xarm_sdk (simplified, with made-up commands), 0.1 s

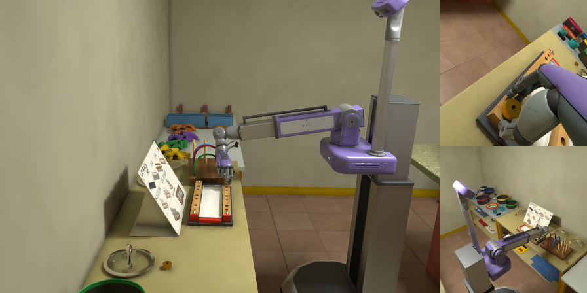R 634 68 900, 1 -1 -100, -20 98 -1, 38, tips 15 21 122, 24 74 123, 7 74 123, -8 31 78, -18 32 71. Base. Camera 739 1984 1659, -3 -96 -29, -100 3 2
arm.set_servo_cartesian([633.7, 68.0, 899.8, -179.6, 0.2, -168.3])
arm.set_gripper_position(347)
arm.move_thumb(14.9, 20.8, 122.1)
arm.move_index(24.0, 73.7, 123.0)
arm.move_middle(6.6, 73.9, 123.1)
arm.move_ring(-8.5, 31.4, 78.0)
arm.move_little(-18.2, 31.9, 70.5)
base.move(0.0, 0.0, 0.0)

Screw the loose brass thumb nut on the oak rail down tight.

arm.set_servo_cartesian([635.5, 68.5, 899.8, -179.8, -0.3, -139.8])
arm.set_gripper_position(346)
arm.move_thumb(15.2, 20.3, 122.1)
arm.move_index(24.1, 73.7, 123.0)
arm.move_middle(6.6, 73.9, 123.2)
arm.move_ring(-8.6, 31.2, 77.5)
arm.move_little(-18.4, 32.5, 70.7)
base.move(0.1, 0.1, 0.0)
